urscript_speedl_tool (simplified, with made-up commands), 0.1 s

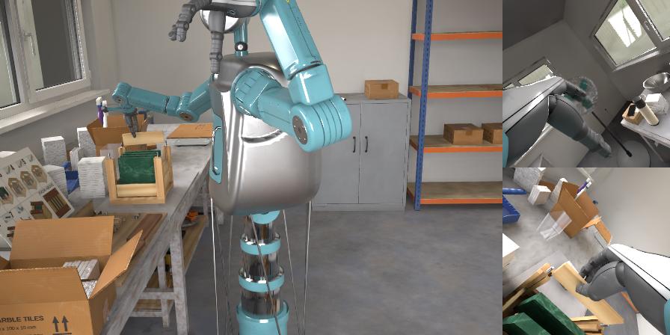R -514 420 2050, 10 99 8, -6 -8 100, 4, tips 15 36 124, 24 56 125, 6 54 125. L -90 35 832, -33 86 -40, 43 51 75, 96, tips 15 12 123, 21 -106 124, 4 -106 125. Base. Camera 666, -1 27 96, 100 3 0

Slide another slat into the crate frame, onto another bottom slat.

right: speedl(in_tool([0.003, -0.004, 0.028, 0.00, 0.00, 0.00]), a=5)
right: rq_move(255)
right: set_thumb([0.000, 0.000, 0.000])
right: set_index([0.000, 0.000, 0.000])
right: set_middle([0.000, 0.000, 0.000])
left: speedl(in_tool([0.000, 0.000, 0.000, 0.00, 0.00, 0.00]), a=5)
left: rq_move(0)
left: set_thumb([0.000, 0.000, 0.000])
left: set_index([0.000, 0.000, 0.000])
left: set_middle([0.000, 0.000, 0.000])
set_base([0.000, 0.000, 0.00])
